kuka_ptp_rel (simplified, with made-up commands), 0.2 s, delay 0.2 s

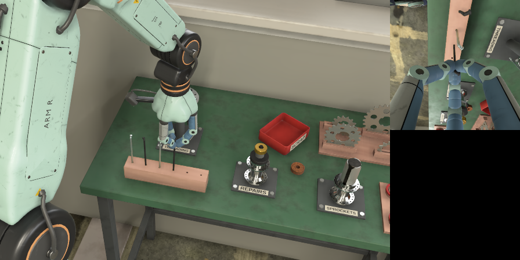R joints 41 14 119 9 40 -6, 295 -266 131, 0 0 -100, 74 -67 0, 0, tips 0 -7 146, 6 4 147, -8 4 146. Torso joints 246. Camera -463 -165 872, 72 -14 -68, -15 -99 4

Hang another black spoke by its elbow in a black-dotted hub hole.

PTP_REL {A1 -0.50, A2 -2.24, A3 -4.50, A4 -1.00, A5 6.54, A6 3.43}
GRIP(0.3)
